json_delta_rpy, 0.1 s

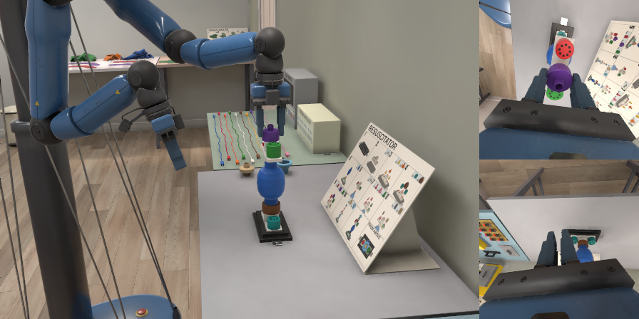R 356 -289 232, 33 -9 -94, -23 96 -17, 12. L 578 -178 279, 0 0 -100, 99 16 0, 43. Base. Camera 570 -1389 623, -6 94 -33, 100 5 -3

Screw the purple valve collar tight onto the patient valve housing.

{"left": {"rotation": {"roll": 0.0, "pitch": 0.0, "yaw": -12.0}, "grip": 0.35}}
